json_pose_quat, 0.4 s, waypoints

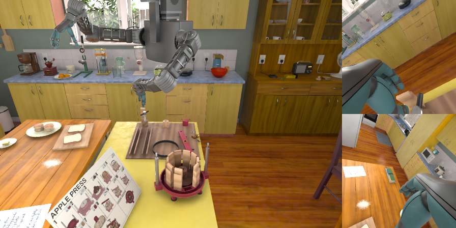R 602 -198 1525, 0 0 -100, 100 0 0, 96, tips 15 -12 123, 21 106 124, 4 106 125, -13 107 122. L 148 -110 1045, 0 1 -100, 69 72 1, 31, tips 15 -24 124, 24 -70 125, 7 -70 125, -10 -40 66. Base. Camera 1124 1054 1692, -67 -60 -44, -67 74 0
{"right": {"position": [0.602, -0.198, 1.525], "rotation": [0.000, 0.707, 0.707, -0.001], "gripper": 0.096, "thumb": [0.015, -0.012, 0.123], "index": [0.021, 0.106, 0.124], "middle": [0.004, 0.106, 0.125], "ring": [-0.013, 0.107, 0.122]}, "left": {"position": [0.148, -0.110, 1.045], "rotation": [0.000, -0.373, -0.928, -0.007], "gripper": 0.031, "thumb": [0.015, -0.024, 0.124], "index": [0.024, -0.070, 0.125], "middle": [0.007, -0.070, 0.125], "ring": [-0.010, -0.040, 0.066]}, "base": [0.000, 0.000, 0.000]}

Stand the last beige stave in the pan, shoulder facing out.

{"right": {"rotation": [0.000, 0.707, 0.707, 0.000]}, "left": {"position": [0.135, -0.138, 1.022], "rotation": [0.002, -0.444, -0.896, -0.005], "gripper": 0.032}}
